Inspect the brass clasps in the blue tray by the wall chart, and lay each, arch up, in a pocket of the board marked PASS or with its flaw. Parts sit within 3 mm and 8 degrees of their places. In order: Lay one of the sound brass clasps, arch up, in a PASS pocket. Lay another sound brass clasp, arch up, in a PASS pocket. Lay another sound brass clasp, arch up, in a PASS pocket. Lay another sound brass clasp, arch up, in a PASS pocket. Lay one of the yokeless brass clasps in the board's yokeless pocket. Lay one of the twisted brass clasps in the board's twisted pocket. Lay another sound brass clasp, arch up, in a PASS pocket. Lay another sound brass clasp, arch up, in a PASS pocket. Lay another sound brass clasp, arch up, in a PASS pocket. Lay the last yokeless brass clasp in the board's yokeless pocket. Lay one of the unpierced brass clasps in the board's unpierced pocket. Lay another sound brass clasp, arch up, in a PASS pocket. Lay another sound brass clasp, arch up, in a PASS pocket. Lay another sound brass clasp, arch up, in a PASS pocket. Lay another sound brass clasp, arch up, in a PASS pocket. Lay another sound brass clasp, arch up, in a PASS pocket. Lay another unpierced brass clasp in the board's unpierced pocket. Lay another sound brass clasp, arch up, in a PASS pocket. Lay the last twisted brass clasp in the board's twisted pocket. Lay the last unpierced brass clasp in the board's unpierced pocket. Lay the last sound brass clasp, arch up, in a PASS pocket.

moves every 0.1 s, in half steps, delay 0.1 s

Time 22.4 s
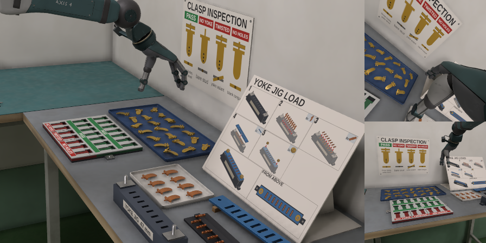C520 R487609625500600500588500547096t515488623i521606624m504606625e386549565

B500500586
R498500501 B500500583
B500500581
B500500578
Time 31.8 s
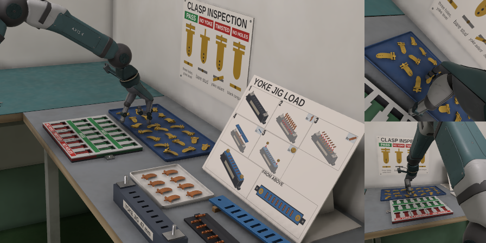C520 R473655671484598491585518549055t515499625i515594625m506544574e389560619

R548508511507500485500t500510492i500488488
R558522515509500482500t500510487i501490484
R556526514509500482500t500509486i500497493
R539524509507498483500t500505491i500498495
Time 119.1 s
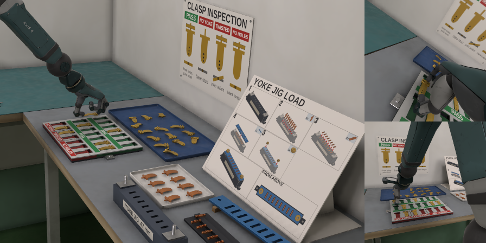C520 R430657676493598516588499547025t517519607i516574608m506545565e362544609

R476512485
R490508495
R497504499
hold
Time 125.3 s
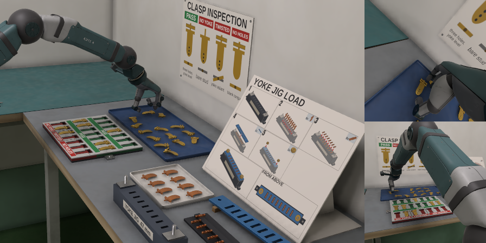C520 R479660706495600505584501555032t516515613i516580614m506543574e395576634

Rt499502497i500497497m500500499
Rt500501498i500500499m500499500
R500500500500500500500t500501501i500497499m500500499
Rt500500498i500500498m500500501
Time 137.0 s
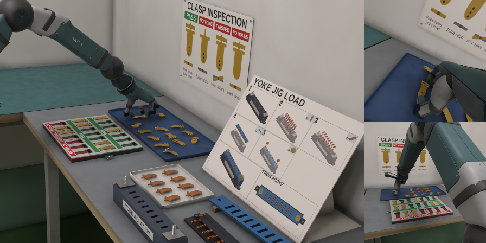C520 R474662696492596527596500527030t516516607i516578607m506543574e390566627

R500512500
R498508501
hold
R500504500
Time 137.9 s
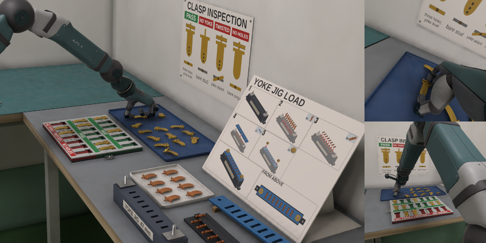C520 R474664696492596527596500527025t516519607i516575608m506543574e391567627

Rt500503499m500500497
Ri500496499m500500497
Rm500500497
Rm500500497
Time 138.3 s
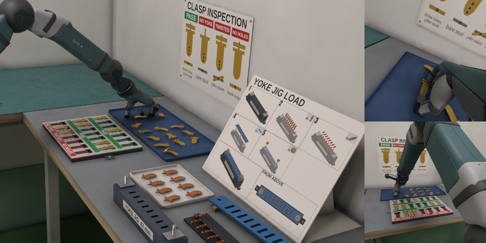C520 R474664696492596527596500527025t516519607i516575607m506543571e391567627

Rm500500497
hold
R500500500m500500497
R500492500499498498500
R497482497497496499500
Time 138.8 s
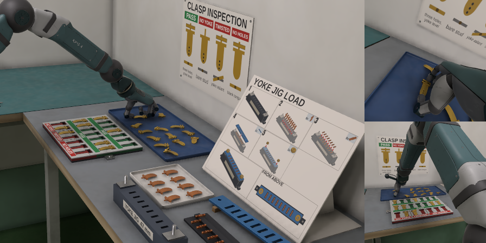C520 R474664696492596527596500527025t516519607i516575607m506544567e391566627

R483470487495492498500m500501498
R465468474492490496500
R444476456490488497500
R429488442490488497500
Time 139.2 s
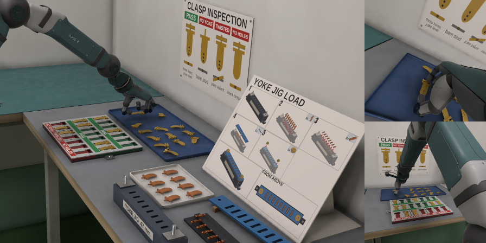C520 R469658692493597523595499532026t516519607i516575607m506544565e385560623

R420494435490488497500
R417498434490488497500
R429502442489488498500
R444504454489488500500
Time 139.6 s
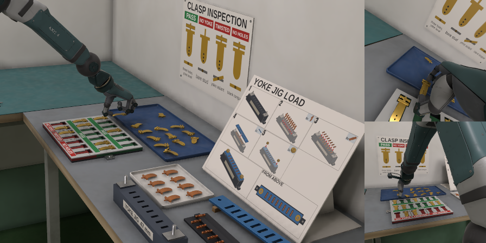C520 R453657678495599515592499540026t516519607i516575607m506545564e374550615

R465508472491490499500
R480510486494494500500
R492508494496496499500
R497504499498498501500
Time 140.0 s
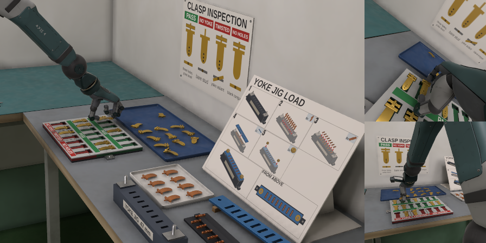C520 R446659673495599510589500546026t516519607i516575607m506545564e371548613

hold
hold
hold
hold
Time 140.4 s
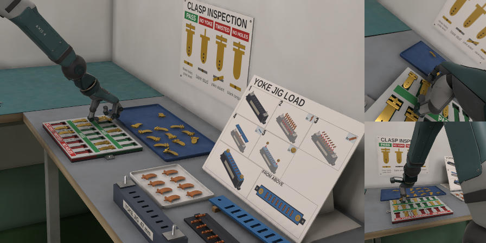C520 R446659673495599509589500546026t516519607i516575607m506545564e371549613

hold
R498504501
R498508501502502499500
R498510501
R500508500i500498499
Rt500501500i500499500
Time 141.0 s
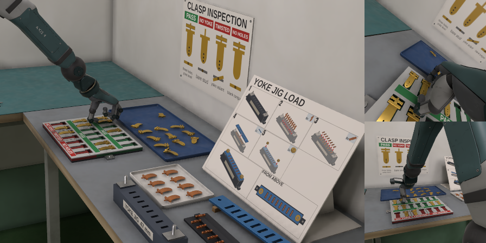C520 R446661673495599510589500545026t516519607i516575607m506545564e372549613

Rt500499500i500501500
Rt500497501i500503500
hold
hold
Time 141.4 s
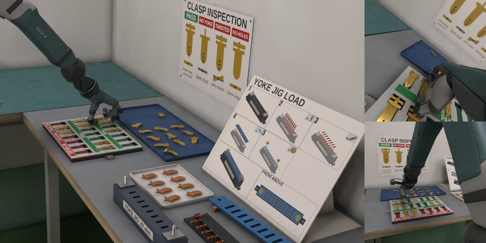C520 R446661673495599510589500545029t516517607i516577607m506545564e372549614

hold
Rt499498501
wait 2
R500490500498498501500
R501480504t499494505i499505508m500500502
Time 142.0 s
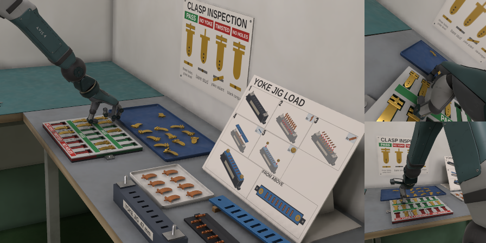C520 R446660673494599510589501546031t515515608i516578607m506545564e372549613

R515464512496496501500t500490513i499515517m500499505
R532458525492494503500t499484515i499516515m500499507
R558466543492492503500t500489510m500500506
R578482557492492503500t502494504m500500504
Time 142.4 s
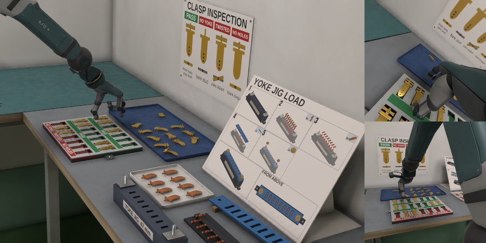C520 R452653678493600505587504549054t515500624i515595625m506544571e374550615

R592494567492492503500
R594498569492492503500t501498500m500500502
R594498569492492503500t498499500
R591500565492492501500t498499500
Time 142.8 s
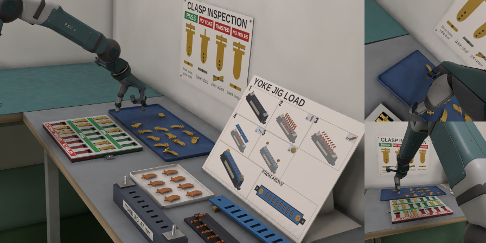C520 R471652691490599498584509554057t516498625i515596625m506544574e388563625

R579502557494492500500
R563504546494492500500
R540508530496494499500
R521512518496494501500
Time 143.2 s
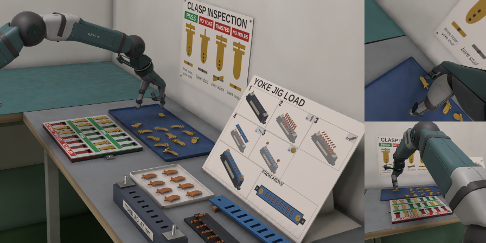C520 R484653701489599493581514558057t515497625i515596625m506544574e399580633

R506508506
R503502501
hold
hold
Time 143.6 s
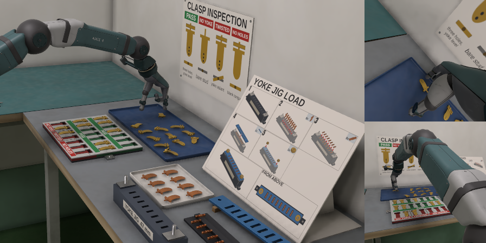C520 R485654702488599491580514559057t515497625i515596625m506544574e400583634

hold
R500510500
R503518501502500499500
R503518501
R500510500500500500500
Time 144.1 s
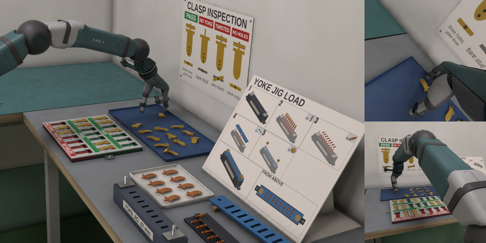C520 R486657702489599492580514559057t515497625i515596625m506544574e400584635

R485504495499500503500
R471500491498498505500
R466496487496498506500
R469496483496498506500
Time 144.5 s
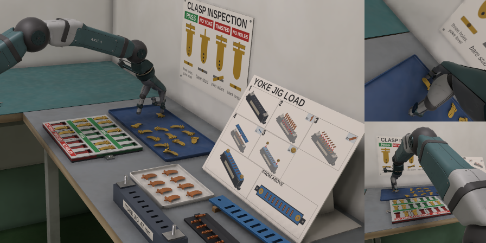C520 R481657700486599490579517559057t515497625i515596625m506544574e398580634

R471496478496500506500
R474496473
R477498470499502503500
R482500468
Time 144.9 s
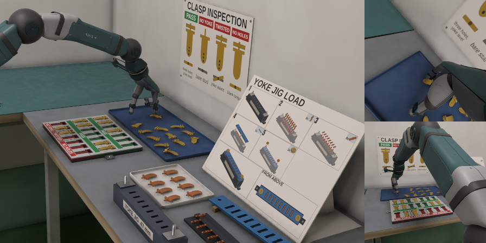C520 R475657695484598488579520558057t515497625i515596625m506544574e395574631

R487500462499504503500
R490498461500506500500
R495490474502506499500
R504484492505508496500t500505500i500493499
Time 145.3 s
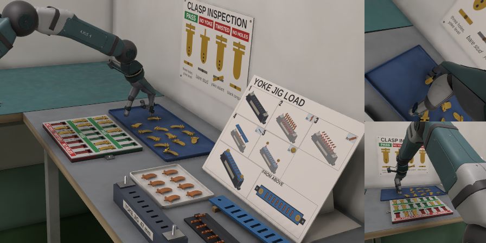C520 R473656688484598489581520556057t515497625i515596625m506544574e393568627

R524494507513514493500t500509496i500486487
R543506513518522491500t500510491i501485483
R552520516522524490500t501511484i501493487
R550528514524524489500t501509487
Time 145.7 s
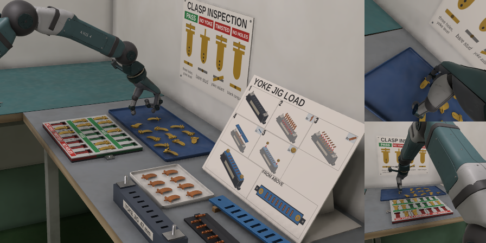C520 R481657691488599502588509546036t516510616i516578609m506544574e394570627

R535524509520518491500t499502501i500497498m500500499
R520518503514514493500t499500500i500500499m499500500
R509510501509506495500t499500498i500500501m499500500
Rt500504495i500498499m500500498
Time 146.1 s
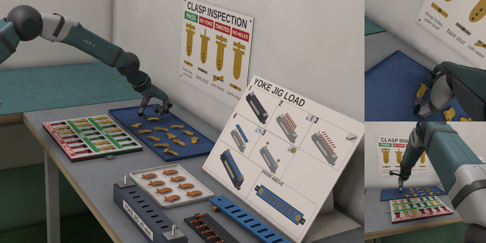C520 R486661693494599514593500537032t515514611i516578608m506544574e396572627

R500500500t500504497i500496499m501500497
R500498500500500500500m501500497
Rt501499498i500503500m500500502
R500500500
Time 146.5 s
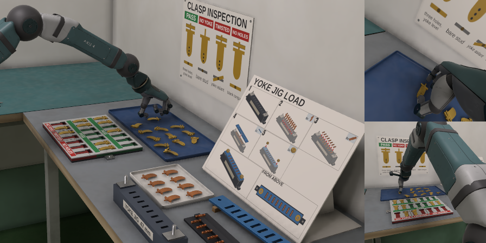C520 R486661693495599514593500537027t516517608i516575607m506544572e396572627

hold
Rt500499500
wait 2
R497510499505508502500
R497518499512516504500
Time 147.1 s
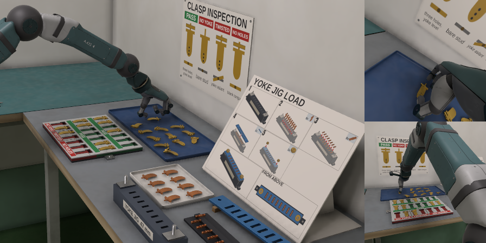C520 R486661693495599515593500537030t516515607i516578607m506544574e396572627

R499518498
R500510500
R500506500
hold
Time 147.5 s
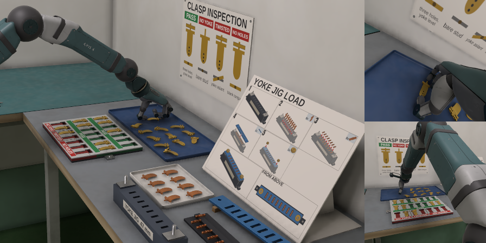C520 R486664693494598520595500530030t516515607i516578607m506544574e397573627

Rt500505499i500495500
hold
Ri500495500
Rt500501500i500499500
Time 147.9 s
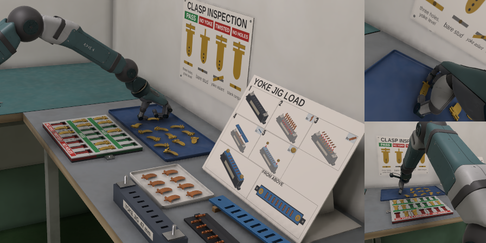C520 R486664693494598520595500531026t516518607i516575608m506544574e397573627

Rt500503499i500497499m500500498
Rt500504499m500500497
Rm500500497
Rm500500497
Rm500500497
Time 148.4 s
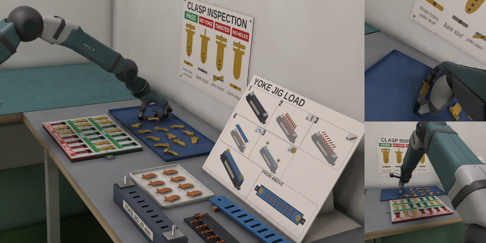C520 R486664693494598520595500531026t516519607i516575607m506544571e397573627

hold
Rm500500497
R500496500
R498486501m500500497
R488476496
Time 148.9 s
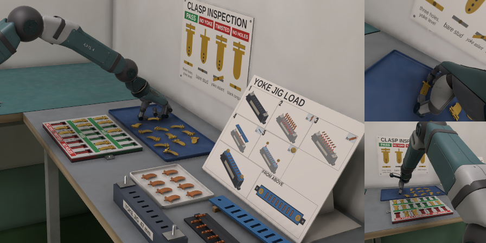C520 R486663693494598520595500531026t516519607i516576607m506544567e396572627

R471468489
R447470481500498500500
R422482472498494501500
R406492468498494501500
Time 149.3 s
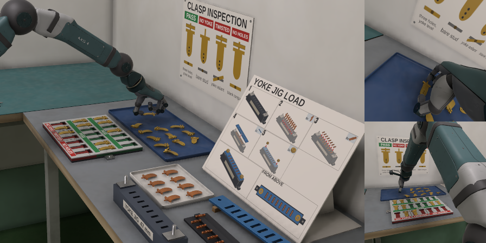C520 R478658690494598520595500531026t516519606i516576608m506544565e389563623

R398498464498494501500
R396500463498492501500
R394500463498492501500
R394500463498492501500
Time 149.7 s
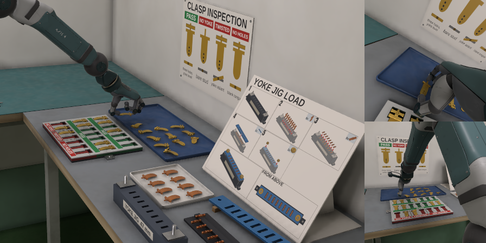C520 R457657682493598518593499536026t516519606i516576608m506544565e376552617

R394500465498492501500
R394500465498492501500
R394500465498490501500
R394498465498490501500
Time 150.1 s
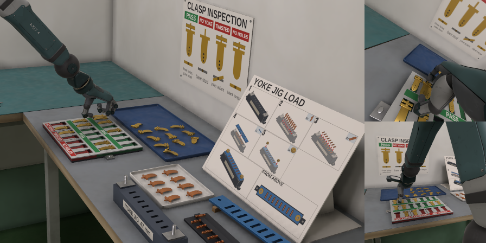C520 R436657674493598518591499541026t516519606i516576608m506544565e363545609

R399498466498490501500
R409500471498490501500
R424504476498490501500
R443508484499492503500
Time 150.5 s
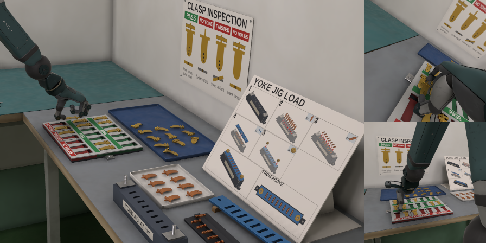C520 R416657667492598516588499548026t516519606i516576608m506544565e352541601

R465510491
R482510498498498501500
R492506501498498501500
hold
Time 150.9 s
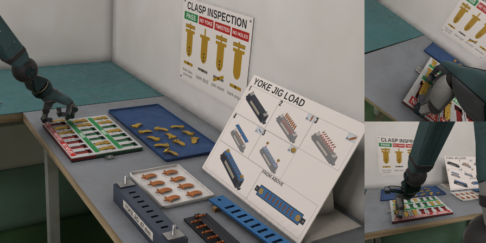C520 R409659665491598515586500550026t516519606i516576608m506544565e350540600

hold
hold
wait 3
R500504500499498498500
R500510500497496499500
